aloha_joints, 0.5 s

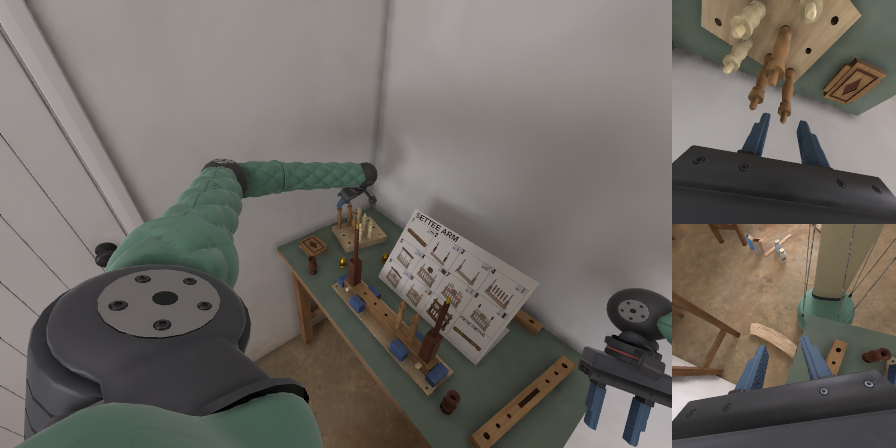R joints 87 35 -108 106 112 -100 47, 590 -131 248, -62 -26 -74, -39 92 0, 46. L joints 62 64 -76 74 50 -84 109, 801 780 177, -2 53 -85, -100 -5 -1, 38. Torso joints 823. Base. Camera 123 69 834, 52 59 -62, 74 -67 -1
[1.079, 1.115, -1.326, 1.292, 0.868, -1.462, 1.897, 0.35, 1.512, 0.604, -1.889, 1.845, 1.963, -1.739, 0.828, 0.41, 0.823, 0.000, 0.000, 0.000]

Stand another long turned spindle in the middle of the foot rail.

[1.040, 1.088, -1.324, 1.208, 0.858, -1.405, 1.878, 0.35, 1.512, 0.604, -1.889, 1.846, 1.963, -1.739, 0.828, 0.41, 0.823, 0.000, 0.000, 0.000]
